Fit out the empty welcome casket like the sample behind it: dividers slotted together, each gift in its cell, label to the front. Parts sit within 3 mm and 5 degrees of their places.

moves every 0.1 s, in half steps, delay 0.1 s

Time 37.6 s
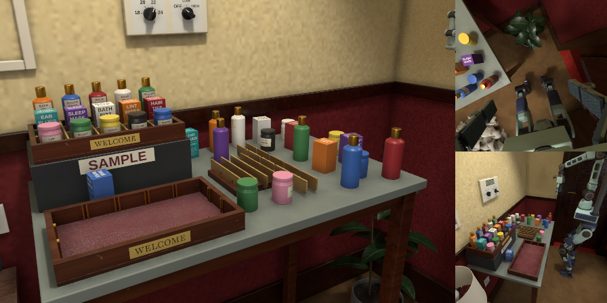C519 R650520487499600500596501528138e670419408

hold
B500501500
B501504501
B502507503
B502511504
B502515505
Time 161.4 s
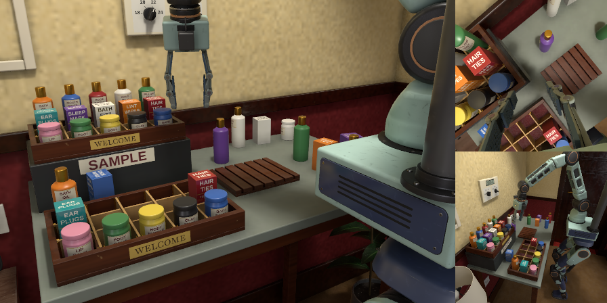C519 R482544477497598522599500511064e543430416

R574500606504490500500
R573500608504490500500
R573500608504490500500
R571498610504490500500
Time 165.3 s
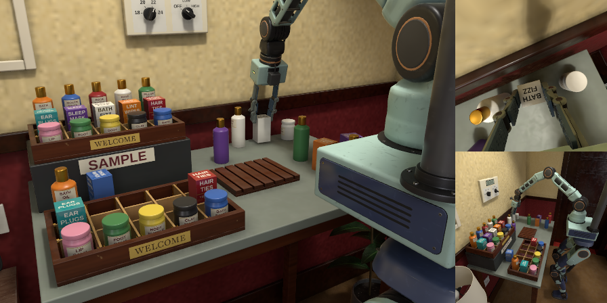C519 R527571550490596528594500534046e559457461

R500394496
R496386483500490500500
R488400463500476500500
R477434429500454500500
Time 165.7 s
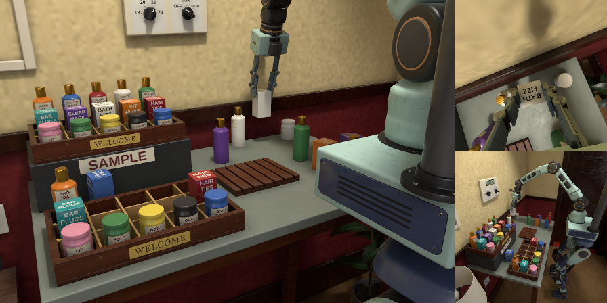C519 R526548545488595528591500542046e563445451

R466466400498434500500
R458488383498424500500
R452498379498418500500
R448502380498416500500
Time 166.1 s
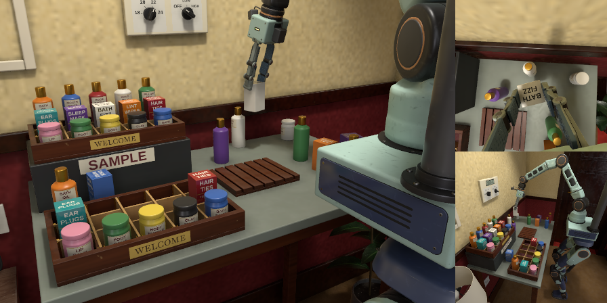C519 R517543521476595517556499583046e572436441

R446502380498416500500
R446502380498418500500
R444500378498416500500
R444502380498416500500e508502505
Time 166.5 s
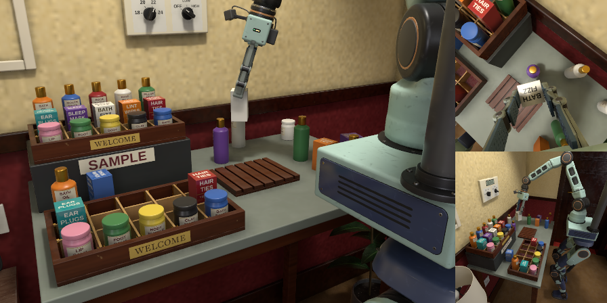C519 R505543495471596500495499600046e575433437

R442502381496416500500
R440502381496416500500
R438500383498418500500
R436500383498418500500
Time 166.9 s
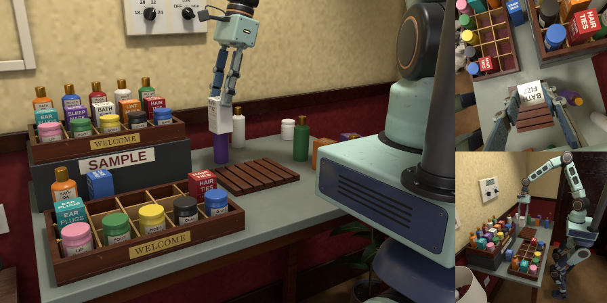C519 R492543468478596482436500577046e572434440

R435502387498418500500
R431502388498418500500
R429504388500418502500
R427518388500418502500
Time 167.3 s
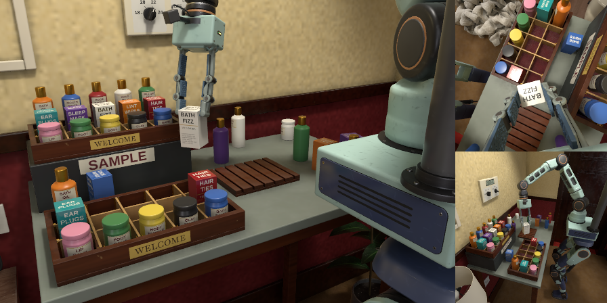C519 R477544443493596472403500524046e559440445

R427538392498420500500
R428564400498424500500
R433580409500432502500
R451568431500450502500
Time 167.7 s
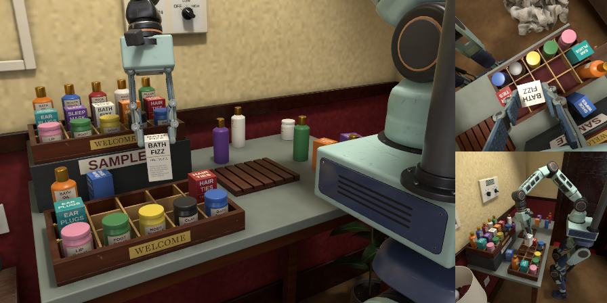C519 R462557421511595472406501466046e534455448

R470542459500470502500
R487518485500486502500
R496506498
hold
